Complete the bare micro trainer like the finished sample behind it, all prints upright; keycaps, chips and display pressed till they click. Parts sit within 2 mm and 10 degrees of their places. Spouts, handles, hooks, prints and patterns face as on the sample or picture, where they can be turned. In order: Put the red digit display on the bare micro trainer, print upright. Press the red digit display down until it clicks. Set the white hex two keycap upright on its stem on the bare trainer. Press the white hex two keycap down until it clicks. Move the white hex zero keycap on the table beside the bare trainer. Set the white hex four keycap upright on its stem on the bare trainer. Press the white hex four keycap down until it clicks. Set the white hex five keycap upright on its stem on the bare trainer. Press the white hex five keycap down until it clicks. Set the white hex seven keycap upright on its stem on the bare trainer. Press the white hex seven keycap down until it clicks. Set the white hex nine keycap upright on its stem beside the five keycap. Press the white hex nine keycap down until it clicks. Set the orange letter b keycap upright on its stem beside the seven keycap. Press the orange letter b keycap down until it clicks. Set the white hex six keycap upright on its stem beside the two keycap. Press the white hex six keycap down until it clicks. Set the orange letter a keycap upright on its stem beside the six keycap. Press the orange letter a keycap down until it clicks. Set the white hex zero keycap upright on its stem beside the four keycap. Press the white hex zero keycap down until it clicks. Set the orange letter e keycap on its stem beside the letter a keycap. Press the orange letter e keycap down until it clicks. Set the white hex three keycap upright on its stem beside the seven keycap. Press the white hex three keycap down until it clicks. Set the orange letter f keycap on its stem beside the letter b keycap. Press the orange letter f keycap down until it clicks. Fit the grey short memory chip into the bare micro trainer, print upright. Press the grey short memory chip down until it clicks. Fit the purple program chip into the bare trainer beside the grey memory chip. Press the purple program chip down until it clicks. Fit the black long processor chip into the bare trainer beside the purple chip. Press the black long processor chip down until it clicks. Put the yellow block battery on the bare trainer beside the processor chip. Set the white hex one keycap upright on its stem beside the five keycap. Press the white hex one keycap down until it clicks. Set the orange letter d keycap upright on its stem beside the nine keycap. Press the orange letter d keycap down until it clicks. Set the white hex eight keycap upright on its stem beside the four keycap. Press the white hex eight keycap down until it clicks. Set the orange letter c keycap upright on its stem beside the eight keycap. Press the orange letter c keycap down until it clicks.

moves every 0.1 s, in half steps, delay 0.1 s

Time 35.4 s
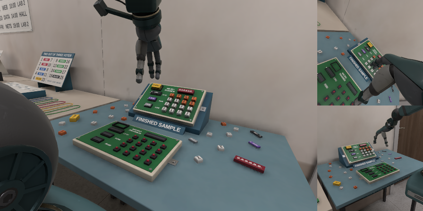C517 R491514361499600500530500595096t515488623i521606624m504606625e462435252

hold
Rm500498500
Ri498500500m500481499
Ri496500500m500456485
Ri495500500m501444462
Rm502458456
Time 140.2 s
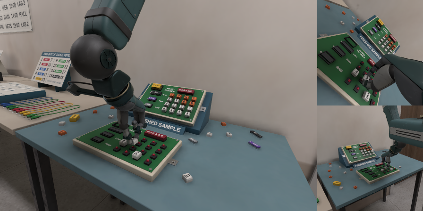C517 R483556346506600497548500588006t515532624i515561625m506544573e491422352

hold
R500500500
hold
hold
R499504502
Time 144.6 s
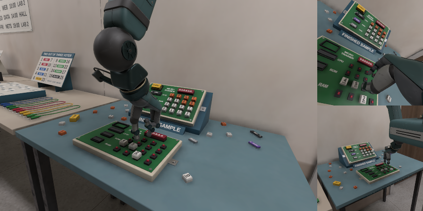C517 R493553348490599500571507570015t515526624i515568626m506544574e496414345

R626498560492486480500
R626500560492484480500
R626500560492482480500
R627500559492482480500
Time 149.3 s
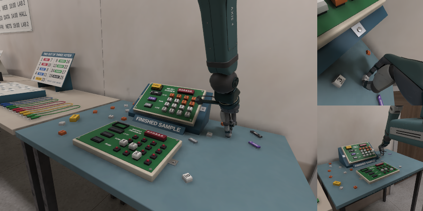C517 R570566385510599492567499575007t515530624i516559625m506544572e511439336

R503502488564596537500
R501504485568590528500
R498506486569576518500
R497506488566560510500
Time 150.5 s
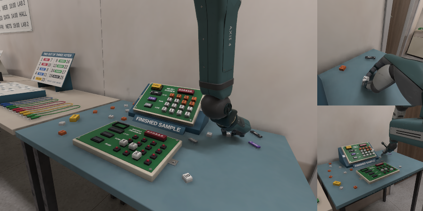C517 R569567383506576565600500491007t515530624i516559625m506544572e513446332

R503498504482488500500t500499500i500501500
R504494506467476500500t500496500i500503500
R503494508453462497500t500494500i500506500
R503492512440444491500t500492500i500510500m500500501
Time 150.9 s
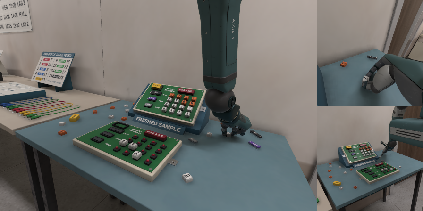C517 R569566384499585552600499503010t515528624i516561625m506544572e513443332

R502494514434430484500t500497500i499508500
R498494514434416475500
R494496513439408466500m500500501
R490500511444404455500
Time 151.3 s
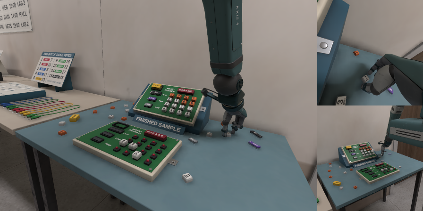C517 R569566385497600508585498552019t515523624i515570625m507544573e512439334

R487502509451406445500
R484504506460412436500
R485504504468422432500
R487508500476440433500
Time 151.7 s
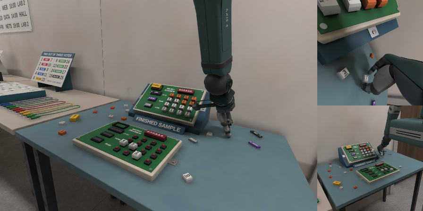C517 R568566385540591486536498593018t515524624i515570625m507544574e510439337

R487508498486456442500
R490506497492472456500
R495504497497482470500
R498502499499492484500
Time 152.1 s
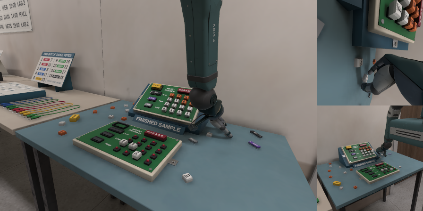C517 R567566385570571494509500600018t515524624i515570625m507544574e508444339

hold
hold
Rt500504500i500495500
R500498500500502504500
Rt500504500i500495500
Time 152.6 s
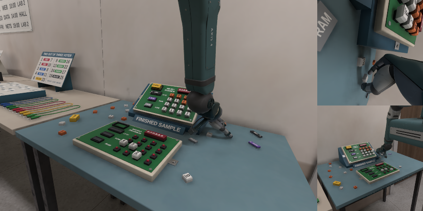C517 R567566385576565496505500600017t515524624i515569625m507544574e507446339

Rt500503500i500494500
Rt500503500
Rt500503500i501494500
Rt500503500i501494500
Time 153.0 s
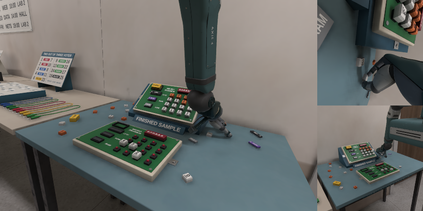C517 R567566385574567496506500600009t515529624i515562626m507544574e508445339

Rt500503500i501494500
R502500501500504509500t499500500i500498499
R504500502501512521500m500500499
R508498502505522536500t501500500
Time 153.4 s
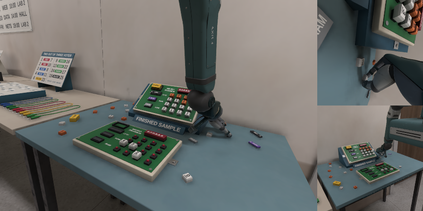C517 R567566386573568495507500600006t515530624i516558626m507544574e508444339

R508496502510536549500
R511496501517552561500
R513496502524564565500
R511496501526566557500
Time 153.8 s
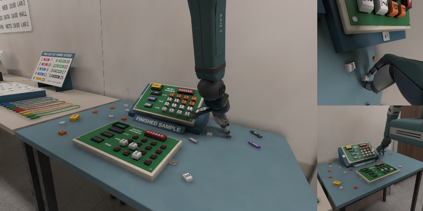C517 R568566385545588487530499595007t515529624i516558625m507544573e509440338

R508498497526560543500
R505500498520544527500
R503502499514528518500
R501502498507514508500
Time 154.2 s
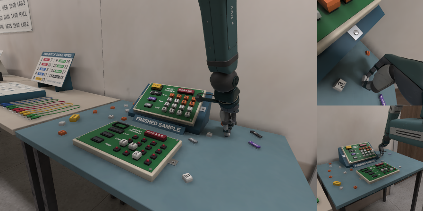C517 R568566385510599492566500575008t515529625i516558625m507544573e511439336

hold
hold
hold
R500500500
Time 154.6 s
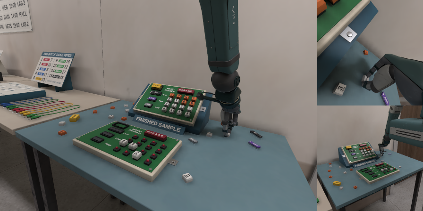C517 R568566385506600495571500570008t516529625i516558625m507544573e511439335

hold
R500498500
R500492500t500502499m500500499
R494470495
R482448487
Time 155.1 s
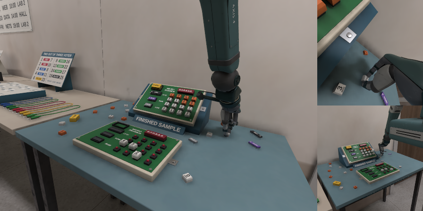C517 R568565385506600494571500571007t516529624i516558625m507544573e511438335

R455436469
R426440451500498500500
R399462434t499501500
R385484425499496502500
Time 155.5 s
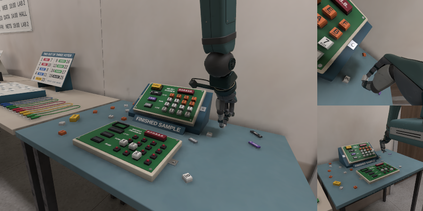C517 R558553378507600495570499571007t516529624i516558625m507544572e509422335

R377500419
R377502419499496502500
R378502417499496502500
R378502417499494502500
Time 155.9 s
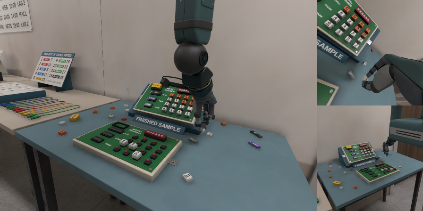C517 R533552361506600495569499573007t515529624i516558625m507544572e506412334

R379502420500494500500
R381502421500494500500
R392502428499494502500
R409504441499494502500
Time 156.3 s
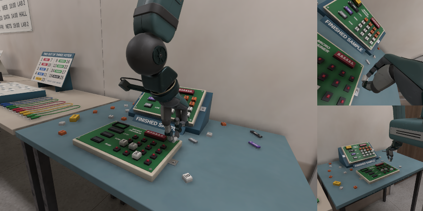C517 R509552345507600495566499575007t515529624i516558625m507544572e504413337

R440514463t501501500
R471526482
R492522494
hold
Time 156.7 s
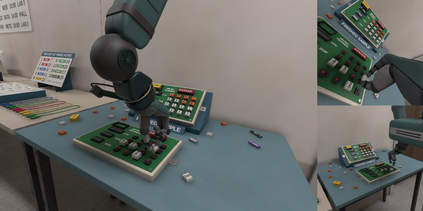C517 R498556338507600495564500577008t516529624i516558625m507544572e504421340

Rt500502500
hold
hold
R506490501
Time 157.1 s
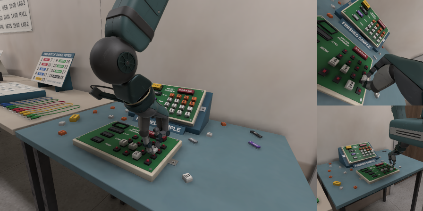C517 R498556338506600495564500577007t516529625i516558625m507544572e504422340

R516482499500504500500
R541484498500510500500
R566496496500516500500
R593504496500520500500
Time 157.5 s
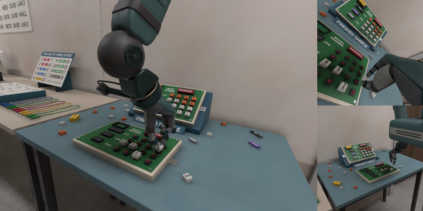C517 R504553338506600495568500574007t516529625i516559625m507544572e506418338

R604512492500522500500
R590530492500518500500
R563546494500512500500
R533546496
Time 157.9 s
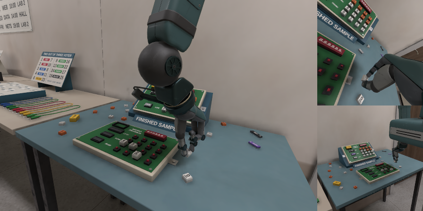C517 R520556337505600494576500565007t516529625i516559625m507544572e512417328

R512534497
R504518497
R501506498500500500500
hold
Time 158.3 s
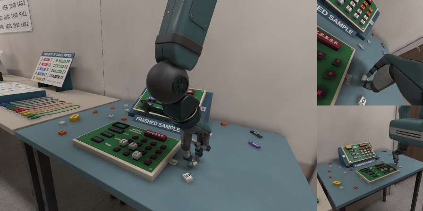C517 R525564336505600494578500563007t516529625i516559625m507544572e515424327

R500500500
Rt499501499
R500504500
R500510500
R500512500
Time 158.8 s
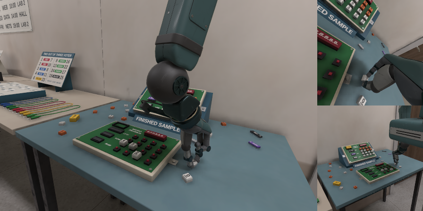C517 R525564336505600493578500563007t515529624i516559625m507544572e515424327

R500508500
Rt500501500
hold
hold
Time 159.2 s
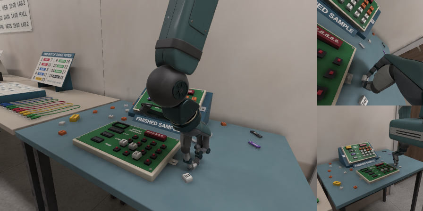C517 R525566337505600494578500563007t515529624i516558625m507544572e515426327

hold
Rt500501500i500499500
Rt500498500i500502500
Rt500496500i500504500
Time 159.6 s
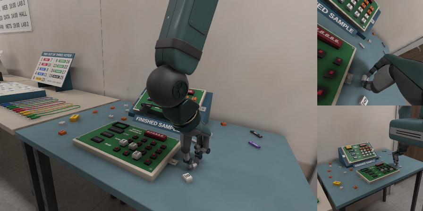C517 R525566337505600494578500563007t515529624i516558625m507544572e515426327

Rt500492500i500511500
Rt500495500i499511500m500500501
Rt500498500i499507500
Rt500501500m500500502
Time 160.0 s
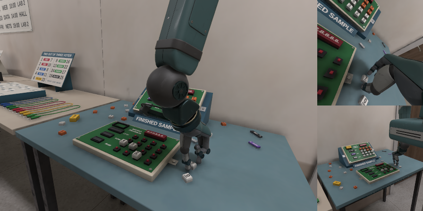C517 R525566336505600493578500563019t515523624i515569625m507544573e515426327

hold
R500498500
R500486500
R500462500
R500452500
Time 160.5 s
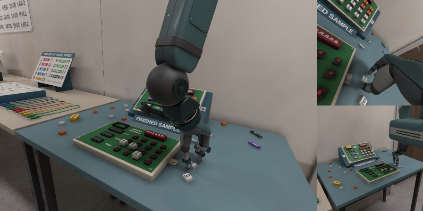C517 R525565336505600493578500563018t515524624i515570625m507544574e515425327

R500468500
R500490500
hold
hold
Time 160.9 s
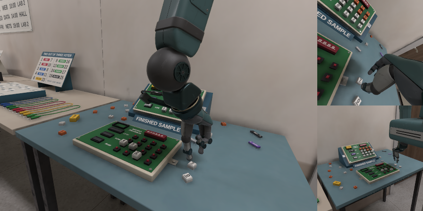C517 R525558337505600494578500563018t515524624i515570625m507544574e514419327

R500502500t500501500
R500504500m500500499
R500504500
Ri500499500
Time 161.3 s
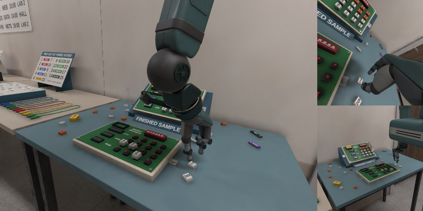C517 R525559337505600494578500563018t515524624i515570625m507544574e514419327

hold
Rm500500499
Rt500501500
Rt500499500i500501500m499500501
Rt500501500i500499500m499500501
Rm500499500
R500502500i500499500m500500499
R498506499497492496500
R496512500493484492500m500500501
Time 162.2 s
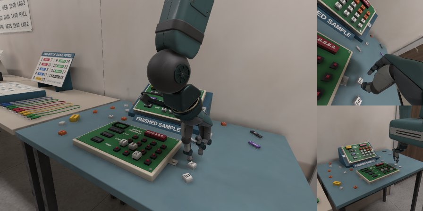C517 R525559337505600493578500563016t515525624i515568625m506544573e514419327

R493522501489478490500m500500501
R493530501489478490500
R496528503493486492500m500500499
R499520502497494496500
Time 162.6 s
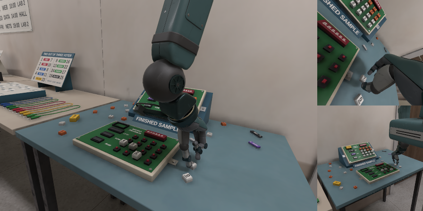C517 R524564336513598488568500573016t515525624i515568625m506543573e514424328

hold
hold
hold
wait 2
R499500502498498499500t500504500i500496500m500500502
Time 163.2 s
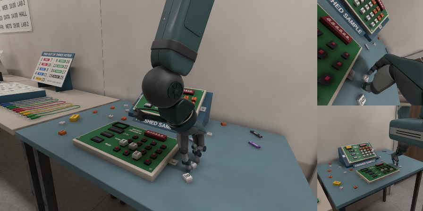C517 R524566337514598487567500574015t515525624i515568625m506543573e514427329

R497500501498496499500
Rt500504500i500496500
Rt500504500i500496500
Ri500496500
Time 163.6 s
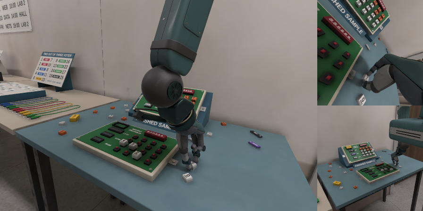C517 R523566337515598487566500575010t515529624i515565625m506543574e514427329

Rt500504500i500496500
Rt499504500i500495500
Rt499500500i500499500
Rm500500499
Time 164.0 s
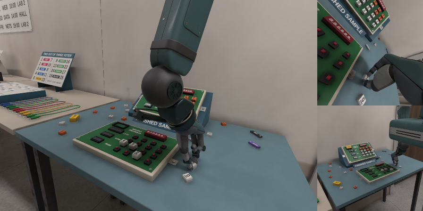C517 R523566337515598487566500575005t515532625i515561626m506543574e514427329

Rt501500499
Rt501503499i500498499m500500498
hold
R500498500i500498500
